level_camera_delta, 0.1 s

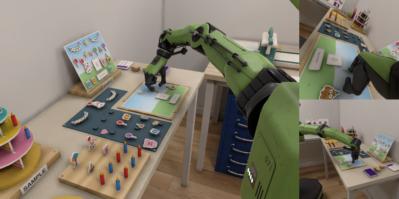R 27 514 968, 5 100 -2, -78 3 -63, 13, tips 18 27 106, 17 67 109, 7 44 74, -10 40 66. Base. Camera 522, 0 51 86, 100 1 0

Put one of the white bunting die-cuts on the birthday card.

R496484499498501500499t500500500i500500499m500500499r500500500
